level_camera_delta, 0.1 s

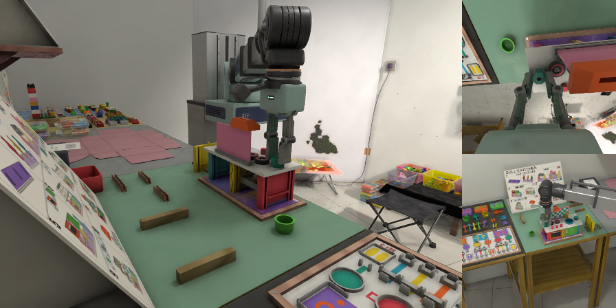R 95 153 528, 0 100 0, -53 0 85, 24. Camera 269, 0 28 96, 100 -1 0

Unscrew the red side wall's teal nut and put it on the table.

R500500500500428500494
